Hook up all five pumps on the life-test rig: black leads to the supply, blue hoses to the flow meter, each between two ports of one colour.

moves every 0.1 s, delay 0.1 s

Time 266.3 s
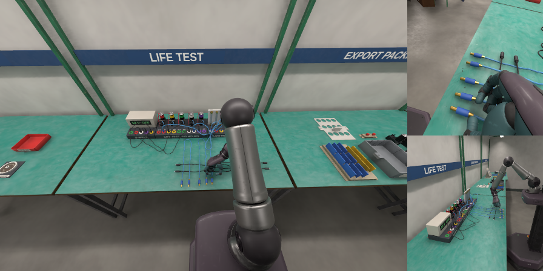C548 R513690339497589455400500506012t517528607i517565608m507543574r490540566l479539559e524566330

R501526493
R501519496
R502510498
R503505498
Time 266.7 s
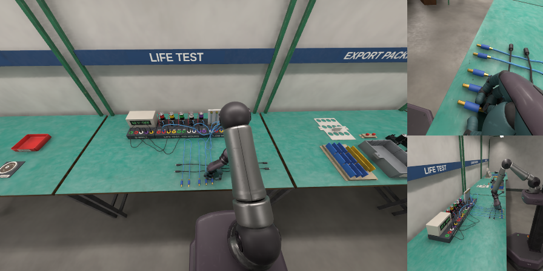C548 R513698336498589454400501505011t517528607i518565607m507543574r490540566l479539559e524572333

R506501499
R508501499
R510501499
R509498499
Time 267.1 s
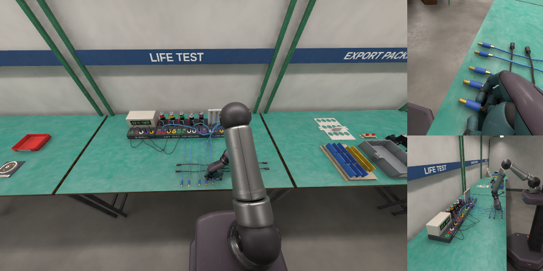C548 R515698336498589455400500505012t518528606i517566608m507544574r490540566l479539559e525573334

R507492500r499500501
R504484503
R503476508
R503473513
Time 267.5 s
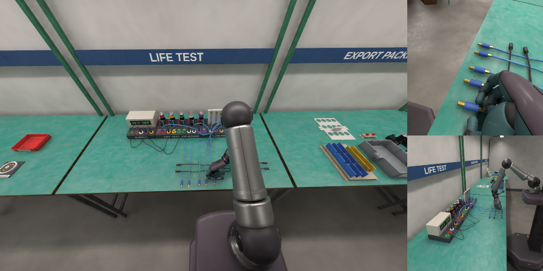C548 R517695337498589455400501505012t518528607i517565608m507544574r490540566l479539559e525571333

R503475517r501500500
R503480516
R502488510
hold
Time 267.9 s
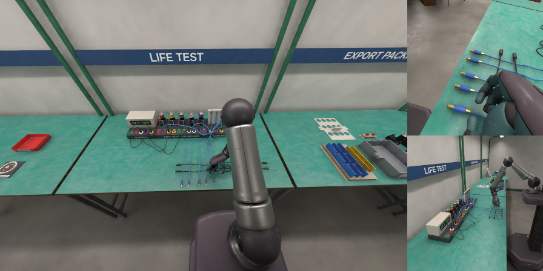C548 R518687342498589455400501505012t518528607i517565608m507544574r490540566l479539559e525567330

hold
hold
R497507488500496501500e501502502
R494515478500492501500e498506504
R494524477500492500500e496513508
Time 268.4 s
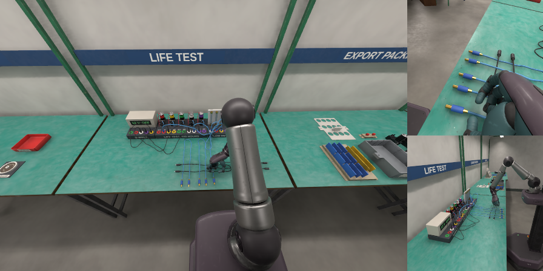C548 R517687342499589455400501504012t518528607i517565608m507544574r491540566l479539559e525566330

R496529485500495500500e497519512
R498527492e499520513
R500522497500499500500e501517511
R501512498e501510507
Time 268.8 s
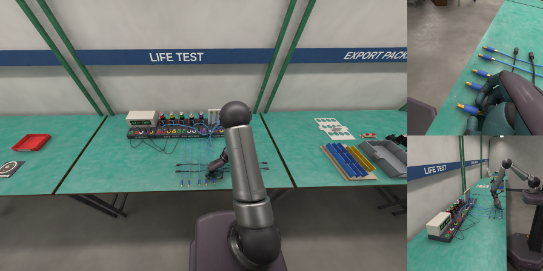C548 R515696336502589454400500497012t518528607i517565608m507544574r491540566l479539559e524572333

R501506499
Rt499505500i500496500
Ri500496501
hold
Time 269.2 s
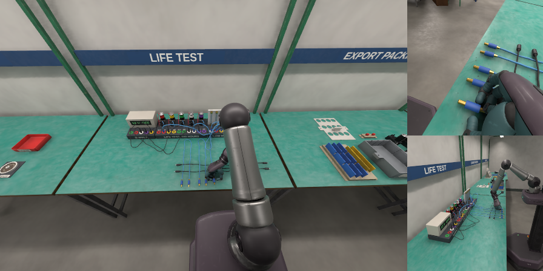C548 R515699336502589454400500496012t518528606i518565607m507544574r491540566l479539559e524574335

R501504499t499504500i500496500
Ri500495500
hold
Rt499502499i500496499m500500499r500500499
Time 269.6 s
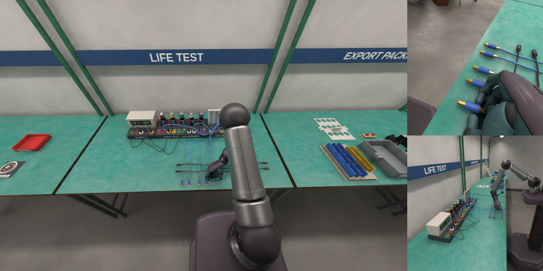C548 R515698337502589454400500496008t518531606i518564607m507544574r491540566l479539559e524574335

Rt500511495i502489495m500500497r500500497l500500498
Rt501518490i503483490
Rt501519490i503483490m500500497r500500497l501500497
Rt501518492i502485492m500500497r500500497
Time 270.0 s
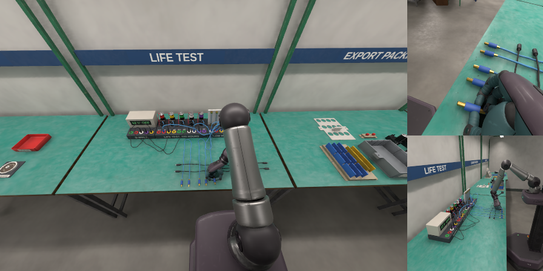C548 R515699336502589454400500496001t519535604i520558605m507544572r491540564l479539558e524574335

Rm500500497l501501497
Rt501517491i501484491m500500497r499500497
Rt501518490i502483491m500500497r499500497l500500498
Rm500500497l500500498
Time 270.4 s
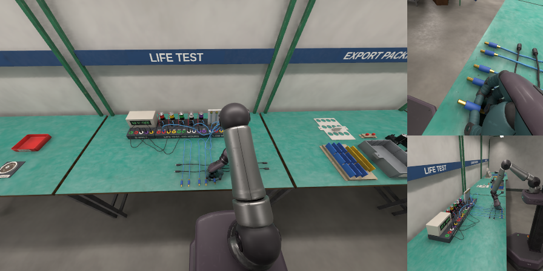C548 R515699336502589454400501496000t519537604i519558606m507544569r491540561l479540555e524574335

Rm500500497r500501497l500500498
R500501499
R500496499m500501497l500501498
R500488499
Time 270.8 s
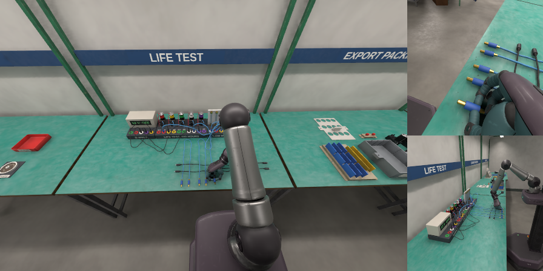C548 R515699336502589454400500496000t519537605i520558606m507544565r490541558l479540553e524574335

R500476499i503483489r500501499
R500466499t502514491i502486491m500501499l500501499
R500457499t501510494i501490494m500501498r500501498l500501499
R500454499t501507496i501493496m500501499
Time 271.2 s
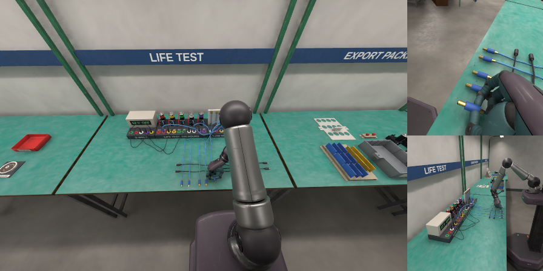C548 R515692336502589454400501496000t518537605i518558607m507545563r490541557l478541551e524569331

R501465499r499501499
Rm500500501r499502500
R501494499
hold
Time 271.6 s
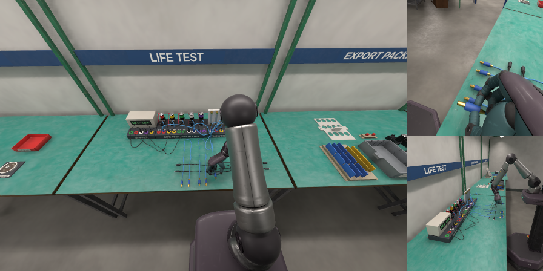C548 R515680336502589455400501496001t518536605i518558607m507546562r490542555l478542550e523560324

hold
R494492506508499501500
R486484514515499502500
R478478521521498502500
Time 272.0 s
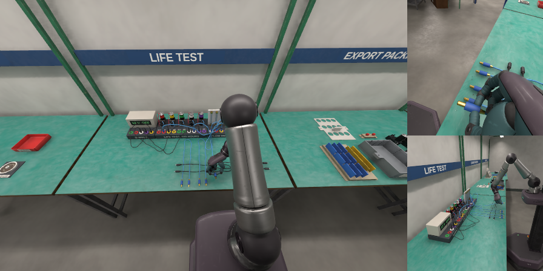C548 R515679337502590456400500496001t518536605i518558607m507546562r490544556l478542550e523559323

R474479524522498502500
R470481527522498502500
R467484530522498503500
R463486533522499503500
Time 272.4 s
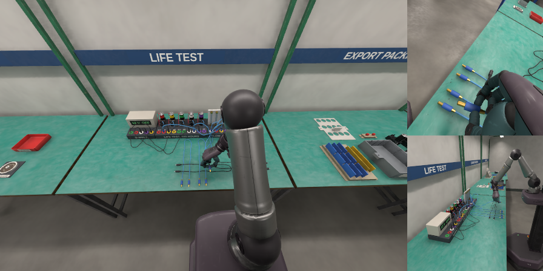C548 R506673346501598480400500494001t518536605i518558607m507546562r490544556l478542550e522550314

R461488534522499503500t501508496i502491496
R459490536523498503500t501511494i502490494
R458492537523498503500t502513493i503488493
R457494539522498504500t502515491i503486491
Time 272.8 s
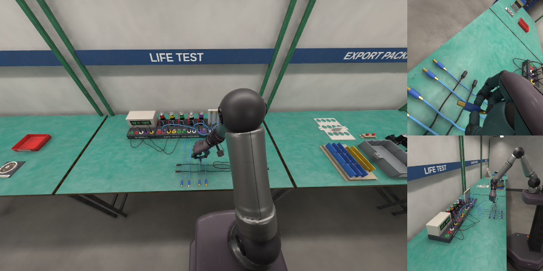C548 R493669360498600506400499491001t518536605i519558607m507546562r490544556l478542550e519547309

R456496540522498504500t502516490i501484490
R457498542522499504500t504518488
R457500542522499504500i502483489
R458501543521498504500t503518489
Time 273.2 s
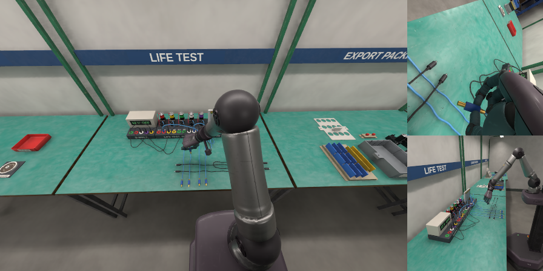C548 R477667375494594532401498489000t517537605i520558606m507546562r490544556l478542550e517549311

R460503544521498504500
R461505545522498505500
R463506546522498505500
R466507547523498505500
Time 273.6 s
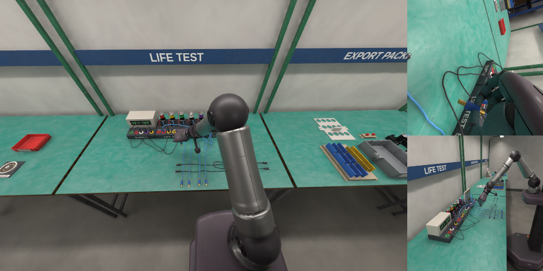C548 R463668392490583555401497486000t518537605i519558606m507546562r490544556l478542550e514556317

R468508549523498505500
R471510549523498505500
R476511549522499505500
R481512548522499505500
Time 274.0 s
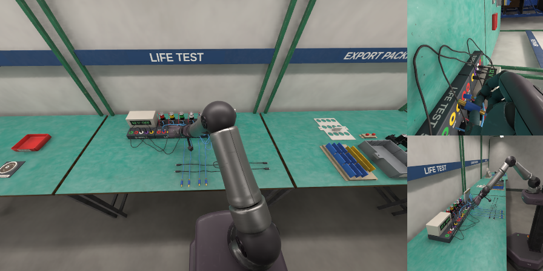C548 R451670410484565574402496482000t518537605i519558606m507546562r490544556l478542550e509568326

R486511546521498505500
R491510539516498504500
R496508531
R499505519504500502500
